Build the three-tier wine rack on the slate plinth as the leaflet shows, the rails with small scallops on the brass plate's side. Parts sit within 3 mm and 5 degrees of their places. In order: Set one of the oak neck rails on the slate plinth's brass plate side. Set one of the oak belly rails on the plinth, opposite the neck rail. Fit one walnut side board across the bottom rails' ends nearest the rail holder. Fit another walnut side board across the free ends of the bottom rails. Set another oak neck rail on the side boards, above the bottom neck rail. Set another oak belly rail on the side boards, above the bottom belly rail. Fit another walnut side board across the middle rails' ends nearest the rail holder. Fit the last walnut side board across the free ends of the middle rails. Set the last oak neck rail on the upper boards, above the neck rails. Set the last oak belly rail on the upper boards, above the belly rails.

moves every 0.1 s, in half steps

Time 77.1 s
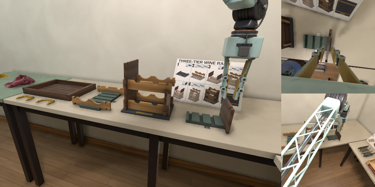C519 R602558411500600500595500468032e507429359

R500556500
R500550500
R500534500
R500522500
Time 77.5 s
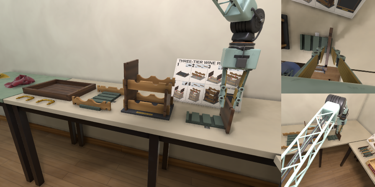C519 R602568411499600500595500468032e508435360

hold
hold
R500500500
R500500500500500500468
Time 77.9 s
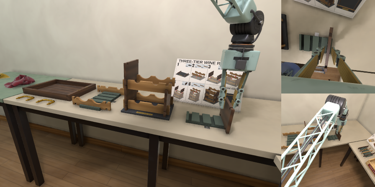C519 R602569411500600500595500467032e509435360

hold
hold
hold
hold
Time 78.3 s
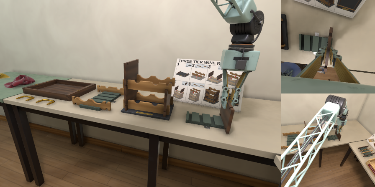C519 R602569411500600500595500468011e509435360

hold
hold
hold
R500484500
R499464502
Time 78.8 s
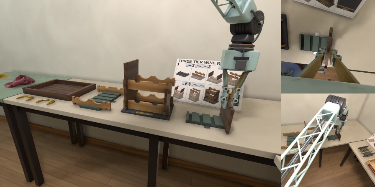C519 R603569411500600500595500468011e508435359

R492440504
R481428508
R462422519
R445422528
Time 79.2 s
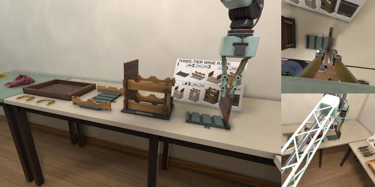C519 R598554413501600501595500467011e503422359

R433430534
R429434536
R425438538
R424442539
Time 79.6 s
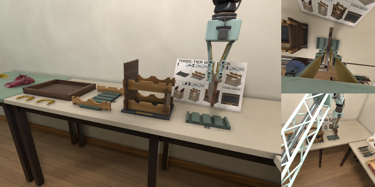C519 R583539421501600500595499467011e492404363

R424444539
R422448541
R420450541
R420452541
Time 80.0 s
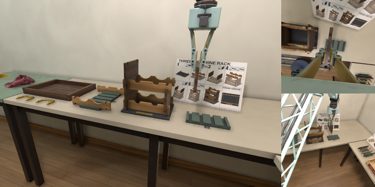C519 R565528430501600500595499467011e480391366

R420456541
R417460542
R421466540
R430476537
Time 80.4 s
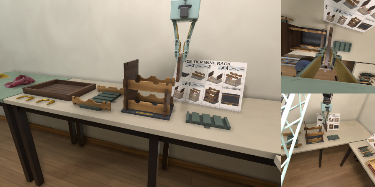C519 R547519439501600500595499467011e468380369

R447494529
R462512519
R481520511
R495518503
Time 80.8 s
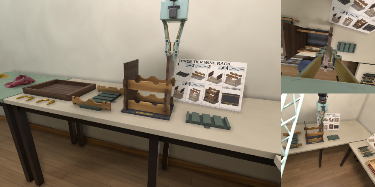C519 R539520443500600499595499468011e463379372

R500512500
hold
hold
hold
hold
